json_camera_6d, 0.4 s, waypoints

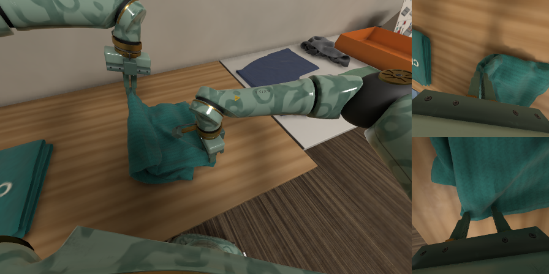R 8 54 485, 0 59 81, -39 -74 54, 48. L -252 -155 471, -31 66 68, 86 -11 49, 6. Base. Head 9 54. Camera 447, 0 -58 -81
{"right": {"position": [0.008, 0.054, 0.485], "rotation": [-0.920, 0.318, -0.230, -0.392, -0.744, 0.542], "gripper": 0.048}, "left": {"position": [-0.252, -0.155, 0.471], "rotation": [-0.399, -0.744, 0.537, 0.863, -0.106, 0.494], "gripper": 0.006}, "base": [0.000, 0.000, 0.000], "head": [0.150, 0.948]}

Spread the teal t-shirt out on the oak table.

{"right": {"position": [0.007, 0.046, 0.481], "rotation": [-0.924, 0.306, -0.230, -0.383, -0.752, 0.537], "gripper": 0.045}, "left": {"position": [-0.252, -0.155, 0.471], "rotation": [-0.397, -0.745, 0.537, 0.865, -0.109, 0.489], "gripper": 0.005}, "base": [0.000, 0.000, 0.000], "head": [0.150, 0.947]}
